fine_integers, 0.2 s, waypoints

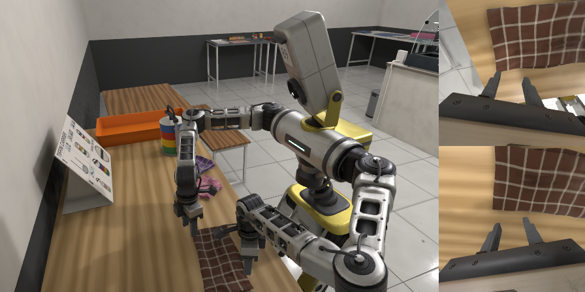R 448 -87 71, 1 0 -100, -15 99 0, 46. L 343 115 68, 0 0 -100, -49 -87 0, 46. Base. Camera 653 584 760, -38 -79 -48, -90 43 0
44768,-8748,7143,-2309,31280,-19,4615,34266,11549,6844,-30371,8007,47,4610,0,0,0

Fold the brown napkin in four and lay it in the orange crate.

44534,-7335,6743,-669,31359,-23,4615,33435,9908,6344,-30713,6539,-146,4610,-51,1,0
